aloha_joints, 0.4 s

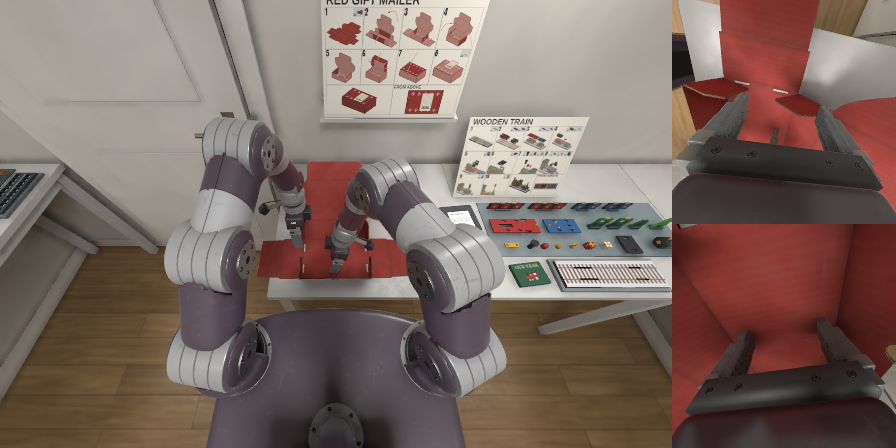R joints -25 35 49 81 44 15 -109, 385 8 17, 0 20 -98, -100 -1 0, 88. L joints -9 42 16 97 2 31 -82, 441 121 92, -9 -1 -100, 100 1 -9, 94. Torso joints 748. Base. Head 0 57. Camera 9 0 811, 54 0 -84, 0 -100 0
[-0.165, 0.738, 0.274, 1.685, 0.043, 0.537, -1.431, 1.00, -0.434, 0.605, 0.848, 1.410, 0.773, 0.268, -1.894, 0.94, 0.748, 0.000, 0.000, 0.000, -0.001, 1.000]

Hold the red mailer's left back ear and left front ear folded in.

[-0.176, 0.696, 0.302, 1.760, 0.066, 0.572, -1.448, 1.00, -0.431, 0.632, 0.863, 1.375, 0.790, 0.273, -1.914, 0.94, 0.747, 0.000, 0.000, 0.000, 0.000, 1.000]
